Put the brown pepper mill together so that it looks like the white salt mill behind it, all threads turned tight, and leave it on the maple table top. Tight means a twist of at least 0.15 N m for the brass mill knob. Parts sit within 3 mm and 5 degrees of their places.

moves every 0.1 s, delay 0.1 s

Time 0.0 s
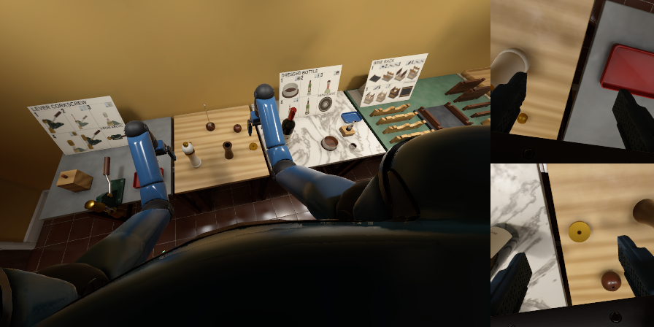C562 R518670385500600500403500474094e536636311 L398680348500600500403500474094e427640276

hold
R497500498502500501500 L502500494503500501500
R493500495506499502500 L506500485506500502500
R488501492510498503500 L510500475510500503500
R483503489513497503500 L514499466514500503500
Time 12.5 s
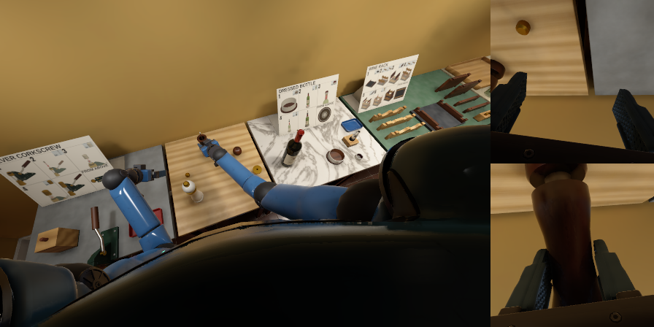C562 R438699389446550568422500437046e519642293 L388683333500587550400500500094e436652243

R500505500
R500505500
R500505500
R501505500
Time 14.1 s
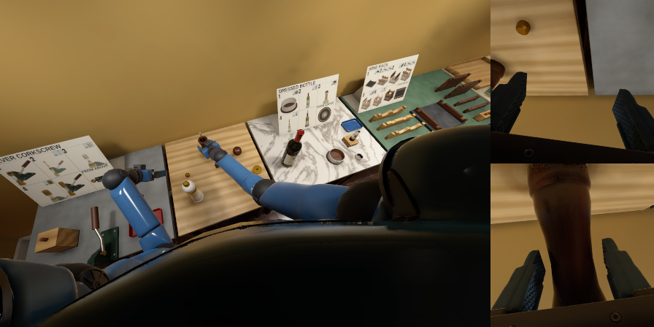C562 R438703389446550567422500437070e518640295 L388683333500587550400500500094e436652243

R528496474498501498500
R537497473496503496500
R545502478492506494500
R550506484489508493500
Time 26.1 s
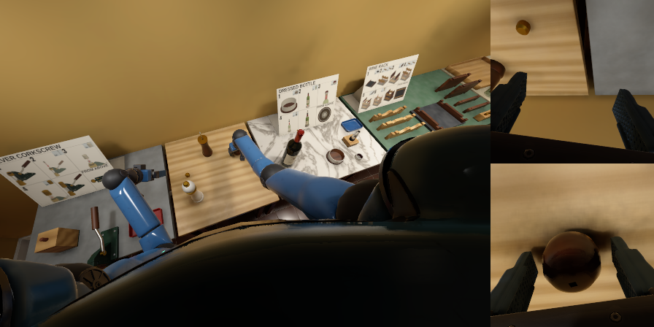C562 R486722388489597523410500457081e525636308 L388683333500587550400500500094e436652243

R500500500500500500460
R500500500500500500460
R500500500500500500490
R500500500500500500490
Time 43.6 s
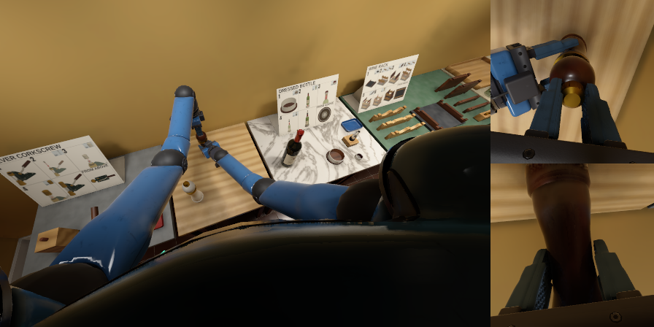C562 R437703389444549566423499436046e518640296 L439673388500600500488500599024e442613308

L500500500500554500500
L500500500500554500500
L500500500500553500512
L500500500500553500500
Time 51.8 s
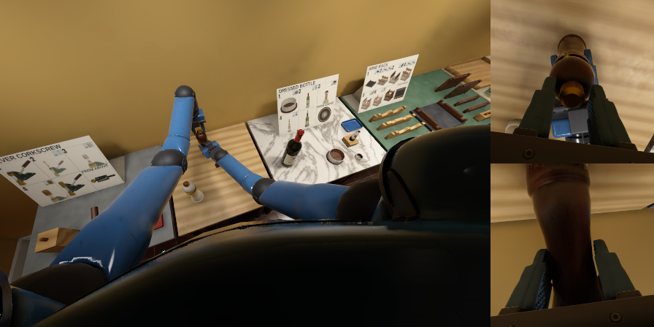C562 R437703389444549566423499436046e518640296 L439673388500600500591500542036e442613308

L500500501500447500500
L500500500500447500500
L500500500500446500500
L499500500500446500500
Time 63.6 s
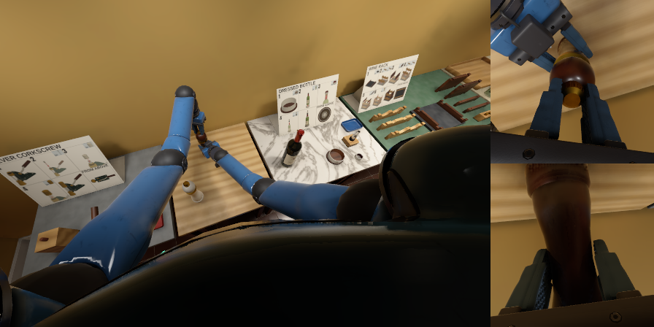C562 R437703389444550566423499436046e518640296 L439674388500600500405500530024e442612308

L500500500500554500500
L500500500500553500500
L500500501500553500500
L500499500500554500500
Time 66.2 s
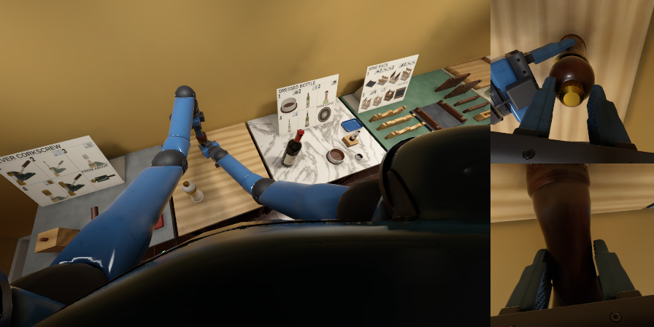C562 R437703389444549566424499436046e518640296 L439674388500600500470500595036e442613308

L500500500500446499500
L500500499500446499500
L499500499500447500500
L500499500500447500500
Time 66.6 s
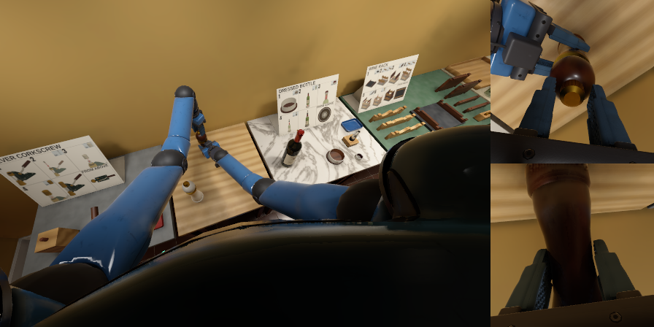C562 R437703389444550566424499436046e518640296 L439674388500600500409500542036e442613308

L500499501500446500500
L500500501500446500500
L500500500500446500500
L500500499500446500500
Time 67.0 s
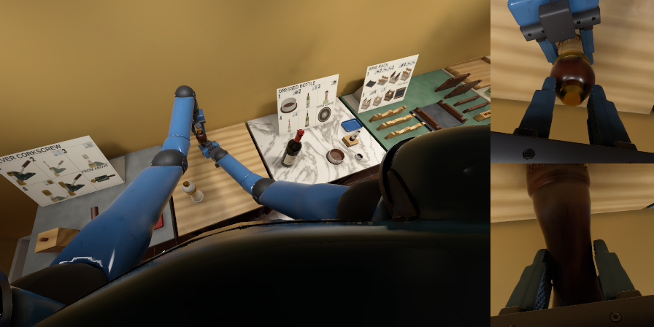C562 R437703389444549566424499436046e518640296 L439674388500600500407500462036e442612308

L500500500500447500500
L500500500500447499500
L500500500500446499500
L500500500500446500500
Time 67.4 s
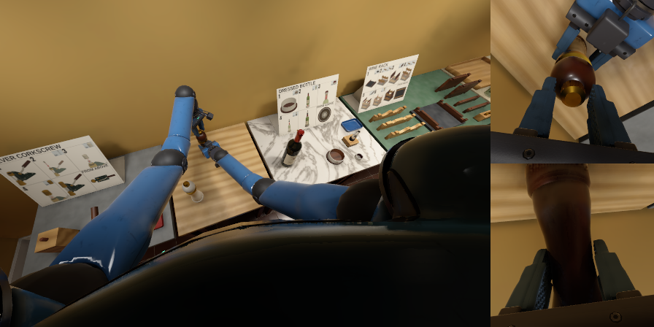C562 R437703389444549566424499436046e518640296 L439673388500600500465500406036e442612308

L500500500500447500500
L500500500500447500500
L500500500500446500500
L500499500500446500464
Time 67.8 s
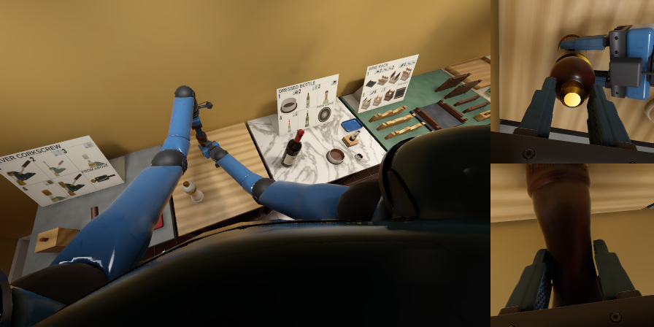C562 R437703389444549566424499436046e518640296 L439674388500600500545500411036e441613308

L500500500500446500500
L500500500500450500500
L500500500500470500500
L500500500500490500500
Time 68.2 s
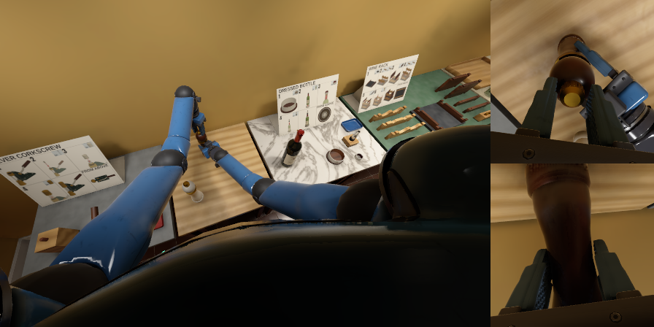C562 R437703389444550566424499436046e518640296 L439674388500600500596500471026e442613308

hold
hold
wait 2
L500500500500523500500
L500500500500546500500
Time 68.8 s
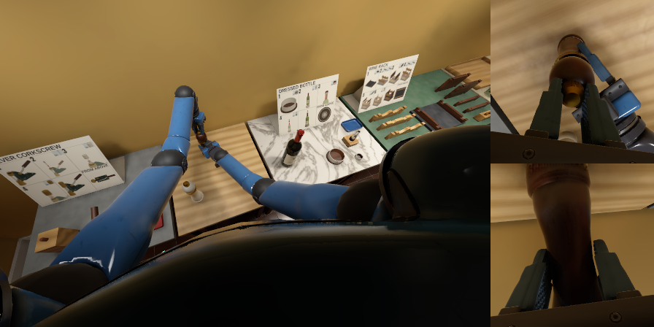C562 R437703389444549566423499436046e518640296 L439673388500600500598500480024e442613308

L500500500500553500500
L500500500500554500500
L500500500500554500500
L500500500500554500500
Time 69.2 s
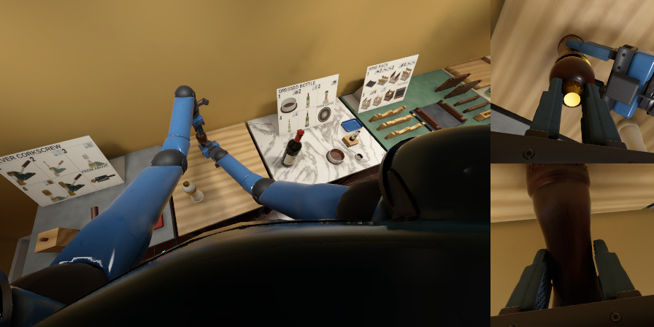C562 R437703389444550566423499436046e518640296 L439674388500600500557500418024e442612308

L499500500500553500500
L499500500500553500500
L500500500500554500500
L500500500500554500500
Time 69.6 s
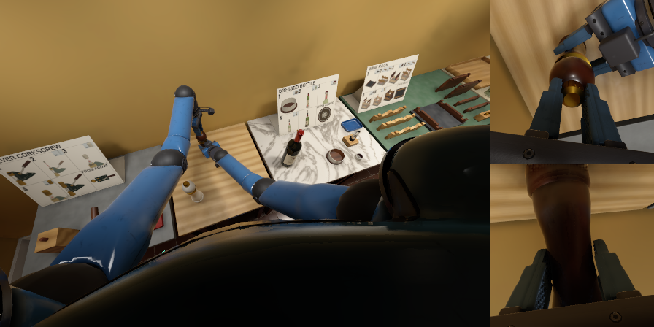C562 R437703389444550566423500436046e517640296 L439674388500600500478500402024e441612308

L500500500500554500500
L500500500500554500500
L500500500500553500500
L500500500500553500500
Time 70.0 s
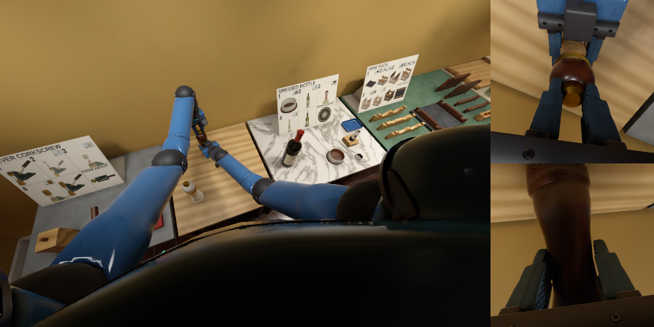C562 R437703389444550566423499436046e518640296 L439674388500600500413500450024e442612308

L500500500500554500500
L500500501500554500500
L500500501500554500500
L500500500500554500500
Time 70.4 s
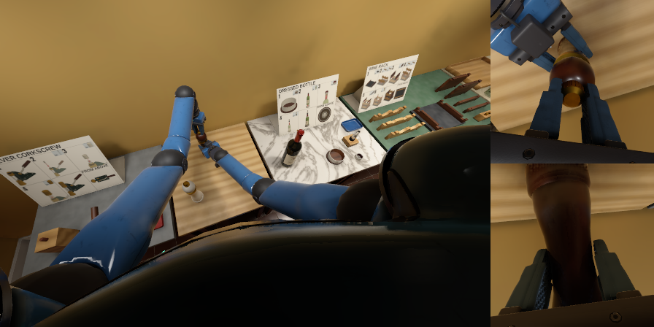C562 R437703389444550566423499436046e518640296 L439674388500600500405500530024e442612308

L500500500500554500500
L500500500500552500500
L500499500500539500500
L500499500500525500500
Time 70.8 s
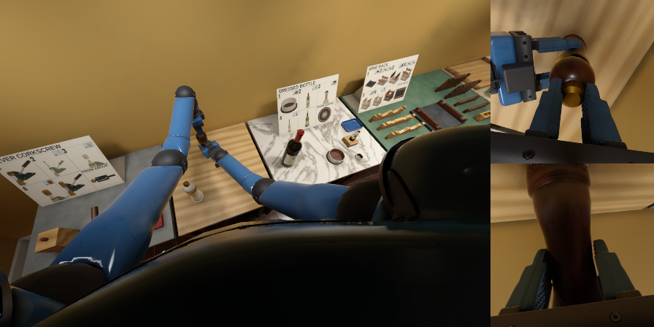C562 R437703389444550566423500436046e518640296 L439674388500600500456500590024e442613308

L500500500500519500500
L500500500500518500500
R500500500500500500500 L500500500500494500500
hold
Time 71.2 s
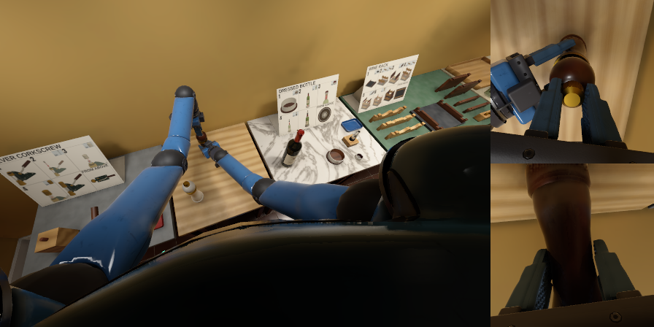C562 R438703389444550567423500436046e518640296 L439674388500600500488500599025e442613308

hold
hold
hold
L500500500500517500500
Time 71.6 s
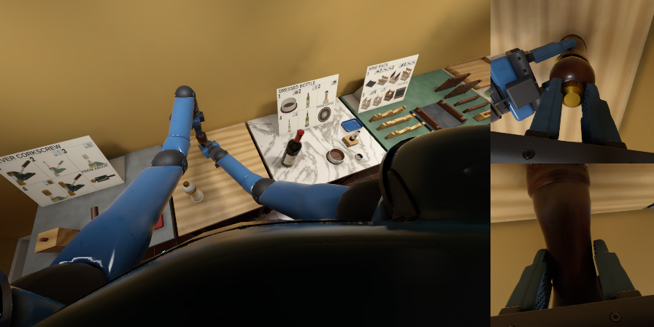C562 R437703389444550566423499436046e518640295 L439674388500600500476500597024e442613308

L500500500500534500500
L500500500500540500500
L501500500500538500500
L501500499500524500500
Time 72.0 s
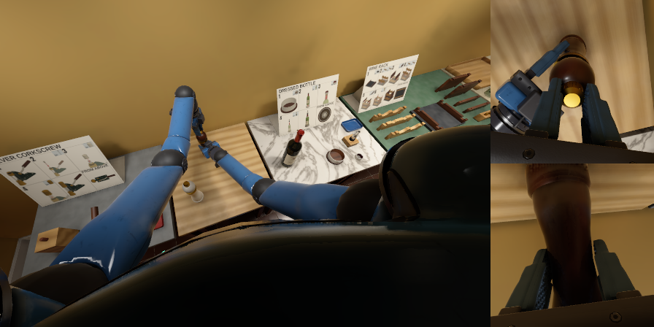C562 R438703389444550567423499436046e518640295 L439674388500600500524500597024e442613308

hold
L500500499500502500500
L500500500
R500500500500499500526 L500500500500500500536
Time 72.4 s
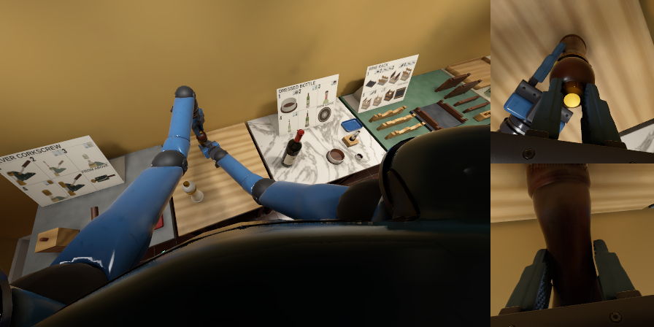C562 R438703389444549567423500436046e518640295 L439674388500600500537500593024e442613308

hold
R500500500500500500500
hold
hold
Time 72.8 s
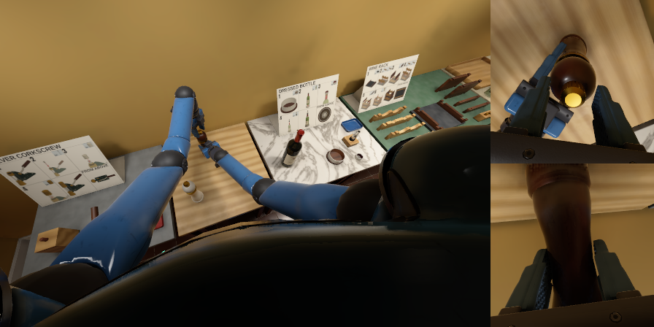C562 R438703389444550567423500436057e518640295 L439674387500600500537500593060e442613307

hold
hold
hold
R501499499500500500522 L500497500500500500534
R507498492 L500488500
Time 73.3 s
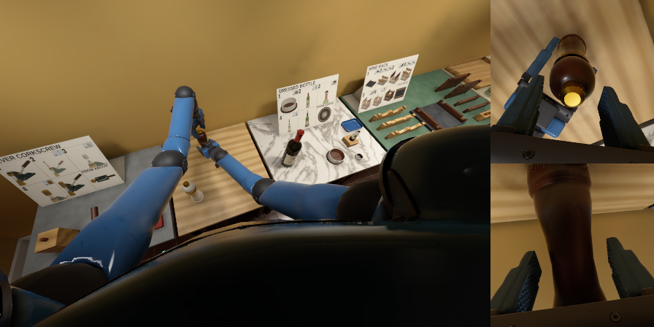C562 R438703389444550567423500436072e518640295 L439674387500600500537500593060e442613307

R514496483 L500477500
R521492474498500499500 L501466499
R526487469497500497500 L501461498
R527485468495500496500 L501466499
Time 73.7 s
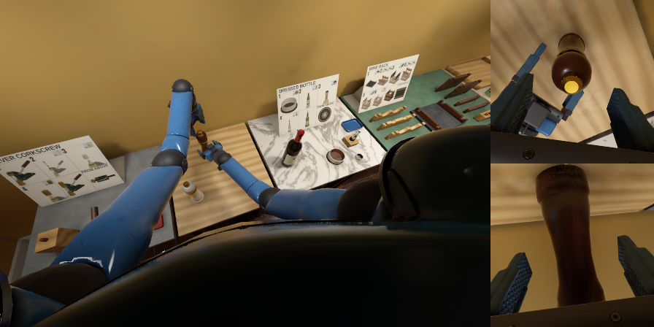C562 R444702382445551566423499436094e526646286 L439664387500600500537500593088e442613307

R525484470494500495500 L500477499
R519487477495500496500 L499489500
R512492485497500497500
R505496494
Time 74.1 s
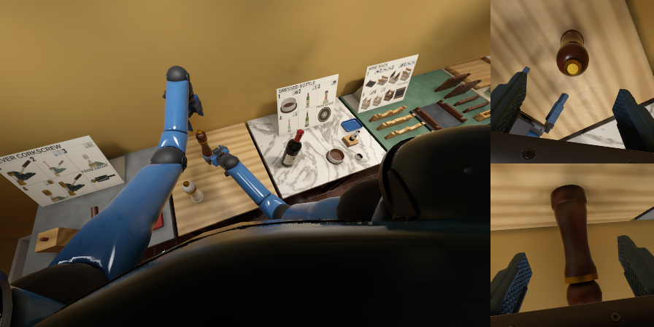C562 R454695370448560562423499436094e536651274 L439654388500600501537500593094e441611309

R501499499
R500500500
hold
hold
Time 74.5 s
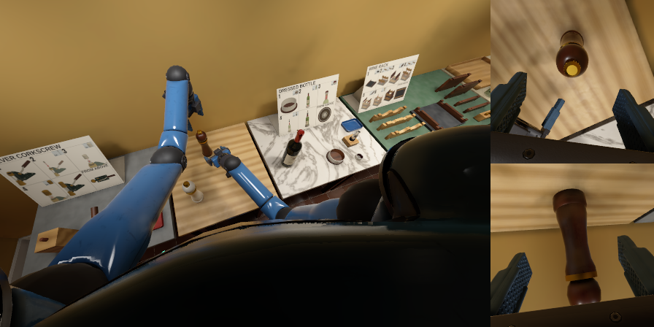C562 R456694368449561561423500436094e538652272 L439654387500600500537500593094e442611309

hold
hold
hold
hold
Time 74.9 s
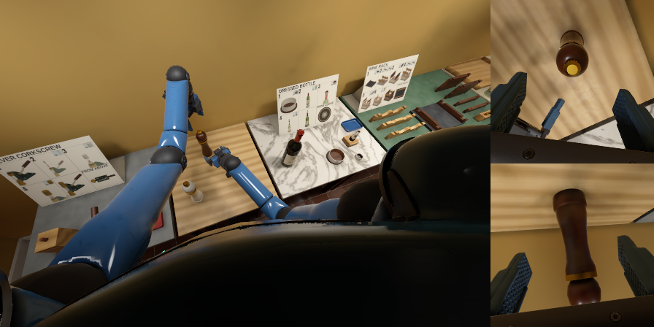C562 R456694368449561561423500436094e538652272 L439654388500600500537500593094e442611309

hold
hold
hold
hold
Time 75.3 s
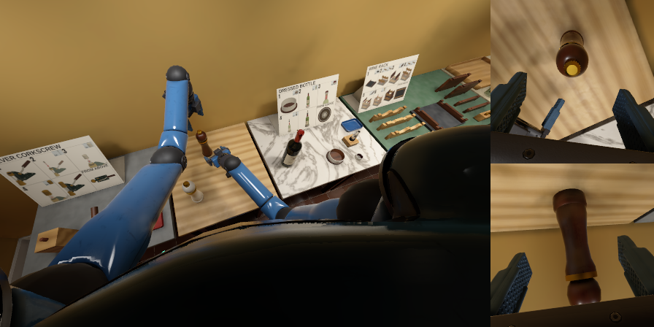C562 R456694368449561561423500436094e538652272 L439654387500600500537500593094e442611309

hold
hold
hold
hold
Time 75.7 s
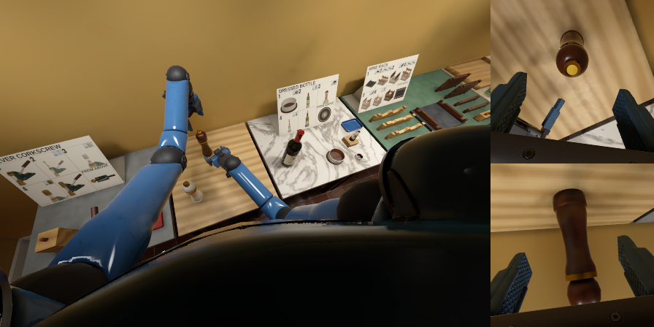C562 R456694368449561561423500436094e538652272 L439654388500600500537500593094e442611309

done
